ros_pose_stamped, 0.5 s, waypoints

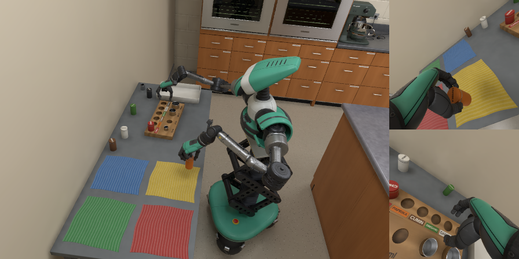R 555 -355 158, 0 0 -100, 94 -35 0, 54, tips 15 12 124, 24 81 125, 7 81 125, -10 40 66, -22 39 60. L 468 247 183, 0 0 -100, -98 17 0, 33, tips 15 -20 124, 24 -67 125, 6 -68 125, -10 -43 56, -22 -42 51. Base. Camera 647 1270 1190, -15 -77 -62, -99 13 7
right_pose: {position: {x: 0.5553, y: -0.3551, z: 0.1580}, orientation: {x: 0.821, y: 0.571, z: -0.002, w: 0.000}}
right_gripper: {position: 0.0541}
right_thumb: {thumb_x: 0.0153, thumb_y: 0.0121, thumb_z: 0.1245}
right_index: {index_x: 0.0236, index_y: 0.0808, index_z: 0.1255}
right_middle: {middle_x: 0.0065, middle_y: 0.0814, middle_z: 0.1251}
right_ring: {ring_x: -0.0097, ring_y: 0.0402, ring_z: 0.0660}
right_little: {little_x: -0.0215, little_y: 0.0389, little_z: 0.0597}
left_pose: {position: {x: 0.4683, y: 0.2473, z: 0.1828}, orientation: {x: 0.643, y: -0.766, z: 0.001, w: 0.001}}
left_gripper: {position: 0.0327}
left_thumb: {thumb_x: 0.0146, thumb_y: -0.0199, thumb_z: 0.1243}
left_index: {index_x: 0.0235, index_y: -0.0668, index_z: 0.1248}
left_middle: {middle_x: 0.0064, middle_y: -0.0684, middle_z: 0.1253}
left_ring: {ring_x: -0.0105, ring_y: -0.0429, ring_z: 0.0560}
left_little: {little_x: -0.0221, little_y: -0.0421, little_z: 0.0509}
base: {forward: 0.0000, left: 0.0000, turn_left: 0.000}

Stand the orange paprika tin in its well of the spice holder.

right_pose: {position: {x: 0.5571, y: -0.3611, z: 0.1534}, orientation: {x: 0.821, y: 0.571, z: -0.001, w: -0.004}}
right_gripper: {position: 0.0539}
right_thumb: {thumb_x: 0.0154, thumb_y: 0.0120, thumb_z: 0.1245}
right_index: {index_x: 0.0236, index_y: 0.0800, index_z: 0.1255}
right_middle: {middle_x: 0.0068, middle_y: 0.0810, middle_z: 0.1252}
right_ring: {ring_x: -0.0098, ring_y: 0.0402, ring_z: 0.0659}
left_pose: {position: {x: 0.4712, y: 0.2411, z: 0.1837}, orientation: {x: 0.642, y: -0.766, z: -0.003, w: -0.004}}
left_gripper: {position: 0.0183}
left_thumb: {thumb_x: 0.0152, thumb_y: -0.0379, thumb_z: 0.1203}
left_index: {index_x: 0.0225, index_y: -0.0597, index_z: 0.1228}
left_middle: {middle_x: 0.0061, middle_y: -0.0586, middle_z: 0.1221}
left_ring: {ring_x: -0.0098, ring_y: -0.0424, ring_z: 0.0558}
left_little: {little_x: -0.0214, little_y: -0.0411, little_z: 0.0508}
base: {forward: 0.0465, left: -0.1182, turn_left: -0.139}
